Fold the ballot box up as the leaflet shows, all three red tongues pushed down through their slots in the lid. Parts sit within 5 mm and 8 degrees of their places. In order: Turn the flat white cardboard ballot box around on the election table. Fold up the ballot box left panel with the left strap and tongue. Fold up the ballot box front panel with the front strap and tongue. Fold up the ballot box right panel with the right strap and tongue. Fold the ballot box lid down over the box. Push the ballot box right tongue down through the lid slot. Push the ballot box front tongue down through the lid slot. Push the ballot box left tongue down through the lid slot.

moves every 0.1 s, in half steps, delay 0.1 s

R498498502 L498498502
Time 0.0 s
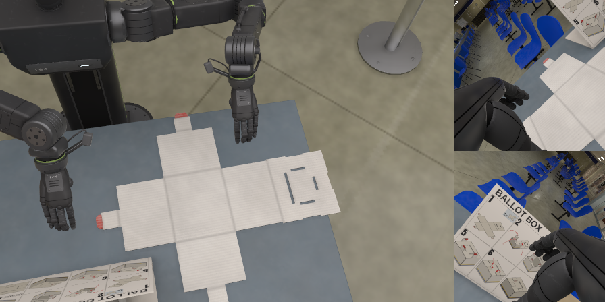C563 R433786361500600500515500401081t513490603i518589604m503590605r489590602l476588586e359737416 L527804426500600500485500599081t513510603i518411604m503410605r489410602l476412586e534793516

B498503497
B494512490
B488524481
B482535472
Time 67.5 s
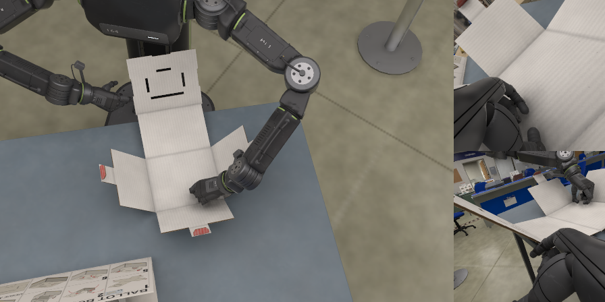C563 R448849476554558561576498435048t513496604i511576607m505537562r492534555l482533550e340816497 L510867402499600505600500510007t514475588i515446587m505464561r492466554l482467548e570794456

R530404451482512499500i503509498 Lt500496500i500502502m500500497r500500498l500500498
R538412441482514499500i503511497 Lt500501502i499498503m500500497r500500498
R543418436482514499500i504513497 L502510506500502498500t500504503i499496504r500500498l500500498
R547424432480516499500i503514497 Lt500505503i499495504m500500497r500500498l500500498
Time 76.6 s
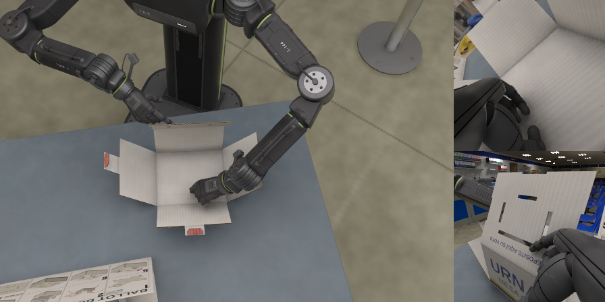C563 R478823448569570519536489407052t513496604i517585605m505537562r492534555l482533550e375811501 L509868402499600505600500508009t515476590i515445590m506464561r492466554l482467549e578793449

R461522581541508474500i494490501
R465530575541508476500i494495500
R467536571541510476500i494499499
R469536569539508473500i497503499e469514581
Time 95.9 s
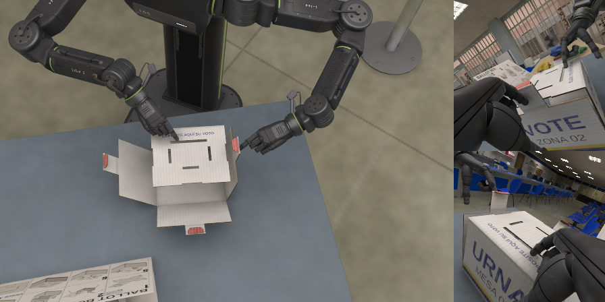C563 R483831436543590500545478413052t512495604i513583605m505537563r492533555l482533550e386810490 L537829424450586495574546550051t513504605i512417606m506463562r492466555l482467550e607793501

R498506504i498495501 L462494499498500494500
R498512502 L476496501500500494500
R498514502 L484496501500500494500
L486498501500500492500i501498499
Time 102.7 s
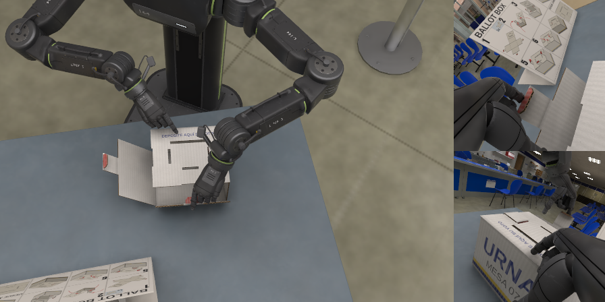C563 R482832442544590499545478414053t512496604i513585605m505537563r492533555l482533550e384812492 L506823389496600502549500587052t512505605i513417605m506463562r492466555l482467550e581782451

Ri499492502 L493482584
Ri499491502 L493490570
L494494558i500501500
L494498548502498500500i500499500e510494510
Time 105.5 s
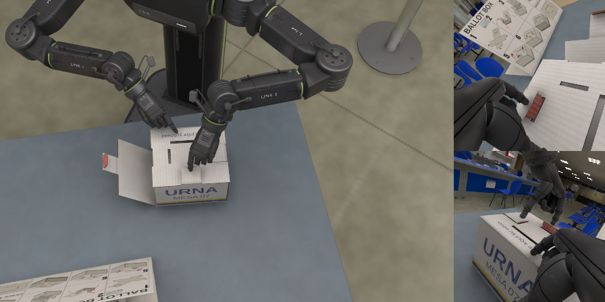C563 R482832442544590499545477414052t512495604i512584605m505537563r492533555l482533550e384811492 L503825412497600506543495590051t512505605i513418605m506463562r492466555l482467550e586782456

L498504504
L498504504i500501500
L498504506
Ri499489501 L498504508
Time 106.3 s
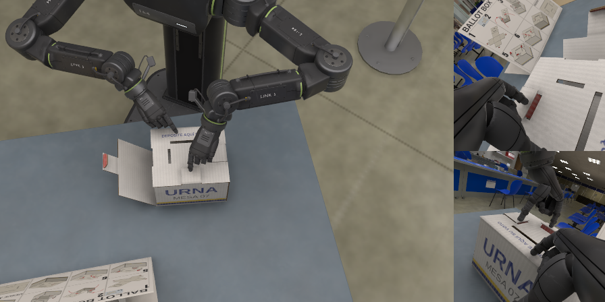C563 R482832442544590499545477414052t512495604i512584605m505537563r492533555l482533550e384811492 L503826413498600506542495591052t512505605i512417605m506463562r492466555l482467550e586782456

L500514506
Ri500488502 L500512504
Li501502501
L500506502i501503501
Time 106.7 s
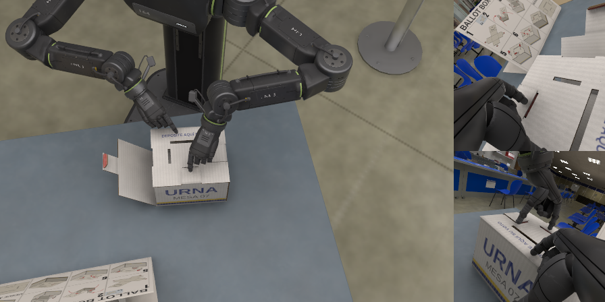C563 R482832442544590499545477414052t512495604i513584605m505537563r492533555l482533550e384811492 L503828414497600506542495591053t512505605i512415605m506463562r492466555l482467550e586783456

hold
Li501504501
hold
L498506502
Li501504502
R492484496502498500500t500498500i499490502 L498498502
R479448485500496498500t500499500i499489502 L500486502
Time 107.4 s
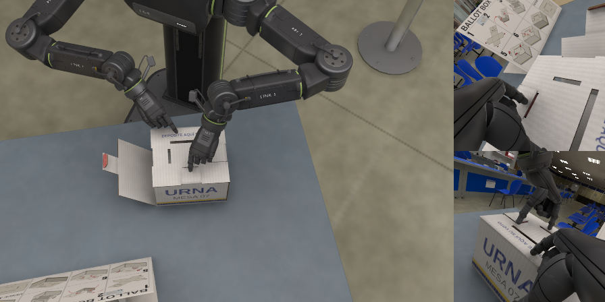C563 R482831442544590499545478414052t512495604i513582606m505537563r492533555l482533550e384811492 L503828414497600506542496591052t512505605i512416605m506463562r492466555l482467550e586783456

R453426466496494494500t500501500i499490501 L501476484506500500500i501504501
R428428445492490490500i500502499 L502472458510500500500
R409442430489486486500i501509498 L502482452510500500500i500499500
R397454420489484482500i501509499 L501500466i499497499
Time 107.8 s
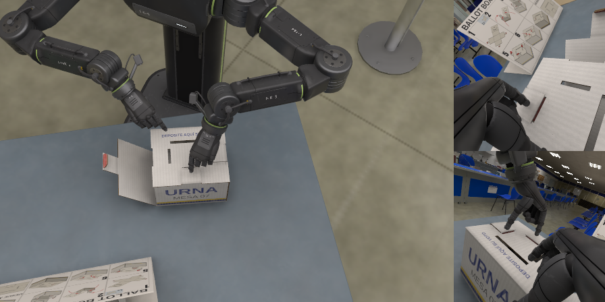C563 R472821434548588499548473417049t513496604i512577606m505537563r492533555l482533550e378804495 L503825409497599511542491590051t512505605i513419606m506463562r492466555l482467550e585782455

R389470422487486481500 L501514486
R385490431487486481500i500502500 L500516498i500499499
R380516447487486483500 L500514502
R379544465489488484500 L500510504
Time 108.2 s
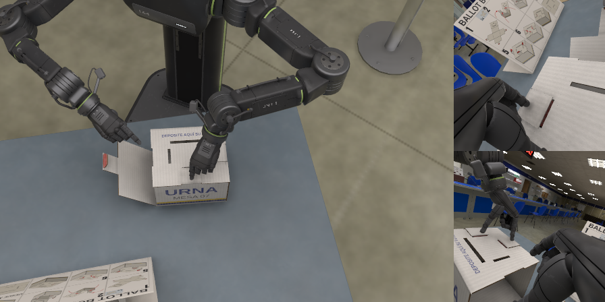C563 R454818422557582498552462423051t512496604i513583606m505537563r492533555l482533550e375807500 L504827407497599512542490590050t512505605i513421607m506463562r492466555l482467550e584782454

R381564475489488486500 L500508504
R385576482490490488500 Li500496498
R408590486490490490500 Li500495498
R444608492e524554511 Li500495498
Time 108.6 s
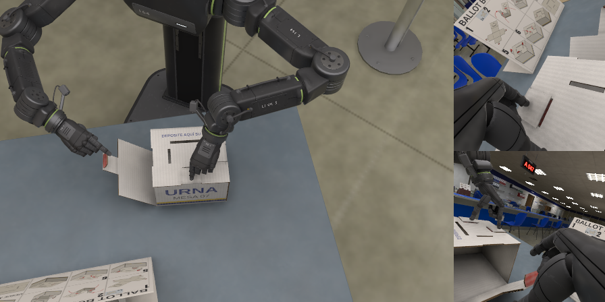C563 R434829417563577497553454429051t512496604i513583606m505537563r492533555l482533550e376818505 L504827407497599511542491590051t512505605i512420606m506463562r492466555l482467550e584783454

R490594498496496498500e524542503 Li500495497
R528552503496496500500e516522497 Li501495497
R554506504494492508500e513502486 Li502495497
R568472503489486516500e511484472
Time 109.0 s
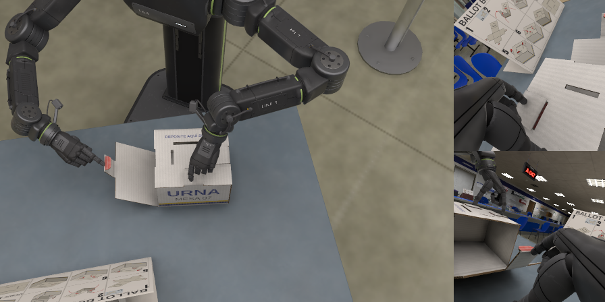C563 R435840417565576497555451432052t512496604i512585605m505537563r492533555l482533550e379823505 L503827407497599511542491591053t512505605i512415603m506463562r492466555l482467550e584783454

R570454501485482521500i501497500e511470462 Li502498500
R574448501483478521500e516466457
R576452501483476521500 Li501501501
R580458501483476521500
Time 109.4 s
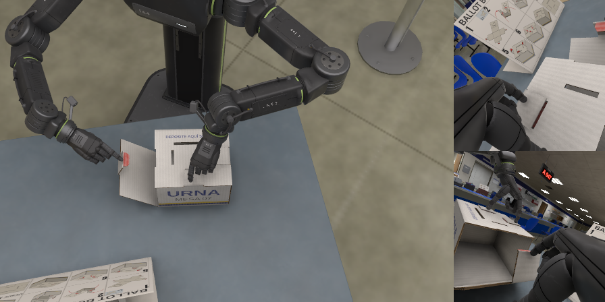C563 R447832417555583496568453443051t512496604i513583605m505537563r492533555l482533550e381818499 L504828407497599511542491590054t512505605i513413603m506463562r492466555l482467550e584783454

R578468503485480519500 Li501502502
R572476505489484516500 Li501503502
R560486504494490512500i500500501
R548490504496496510500 Li501503501
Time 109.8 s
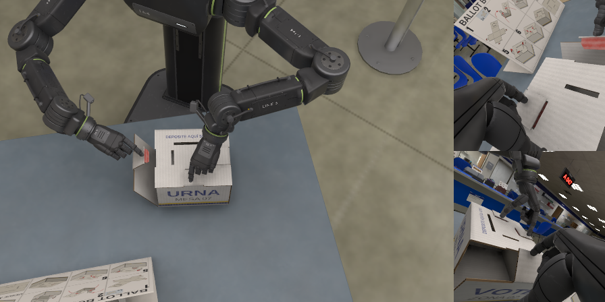C563 R458828417548588496577456453051t512496604i513583605m505537563r492533555l482533550e385815493 L504827407497599511542492591053t512504605i513414605m506463562r492466555l482467550e584783454

R538494505498498510500 Li501504501
R528494505498498512500 Li501504501
R524496503498498512500 Li501505501
R520500503498498512500
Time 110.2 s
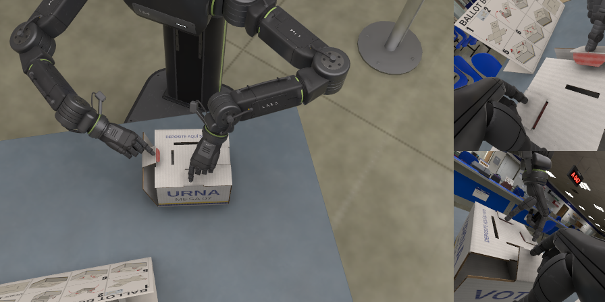C563 R465828417541591495581461456052t512496604i513583606m505537563r492533555l482533550e388811489 L504827407497599511542492591053t512504605i513415605m506463562r492466555l482467550e584783454

R518500503498498512500
R518502505498498512500i500499499 Li501506502
R516504505498498512500
R514504503498498510500e506484490 Li501507502
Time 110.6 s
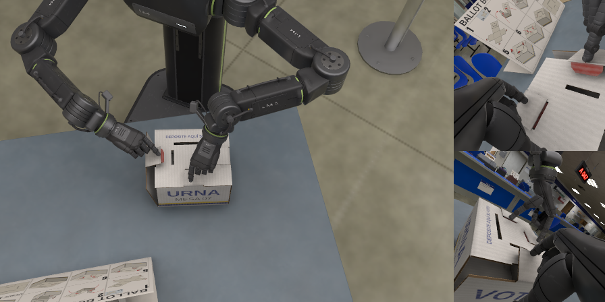C563 R468828418536593495583465457051t512496604i512582605m505537563r492533555l482533550e389810487 L504827407497599511542492591053t512504605i513415605m506463562r492466555l482467550e584783454

Ri501500500
hold
hold
Li500507502
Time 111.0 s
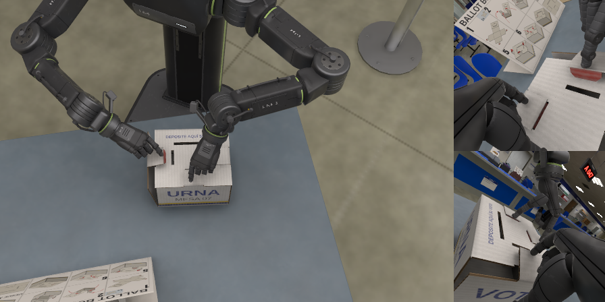C563 R469828417533594494585468458052t512496604i513583605m505537563r492533555l482533550e390807486 L504827406497599511542492591053t512504605i513415605m506463562r492466555l482467550e584783454

hold
R500498504i500499501 Li500508501
R500498506 Li501507501
R498498506
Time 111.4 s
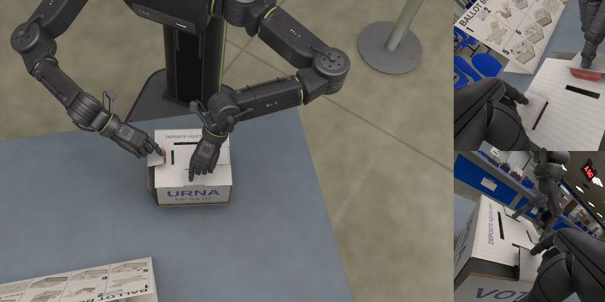C563 R469828418533594494585468458052t512496604i513583605m505537563r492533555l482533550e390807486 L504827406496599511542492590052t512505605i512416605m506463562r492466555l482467550e584783454

Li501508501
hold
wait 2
R500498502500504502500 L500506504
R504496502500508502500
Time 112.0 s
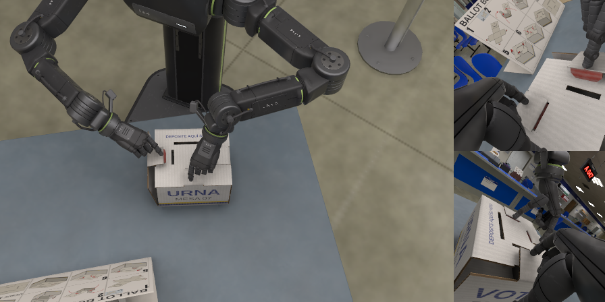C563 R469828418533594494585468458051t512496604i513583605m505537563r492533555l482533550e389807486 L504827406496599511542492590052t512505605i513417605m506463562r492466555l482467550e584783454

R510494502
R518496503 Li500507502
R526496503
R528498503
